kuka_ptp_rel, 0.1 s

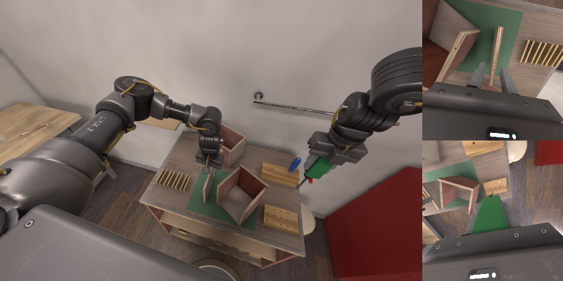R joints 120 28 -116 116 -69 18 -6, 479 -201 405, 1 1 -100, 2 -100 -1, 42. L joints 87 19 -110 98 -70 -6 164, 495 147 193, 0 0 -100, 7 100 0, 34. Torso joints 909. Base. Camera 127 25 805, 66 21 -73, 30 -95 0

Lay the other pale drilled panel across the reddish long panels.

R: PTP_REL {A1 0.01, A2 -0.05, A3 0.02, A4 0.01, A5 -0.01, A6 0.01, A7 0.06}
R: GRIP(31.7)
L: PTP_REL {A1 -0.34, A2 0.31, A3 0.05, A4 -0.03, A5 0.15, A6 -0.28, A7 0.61}
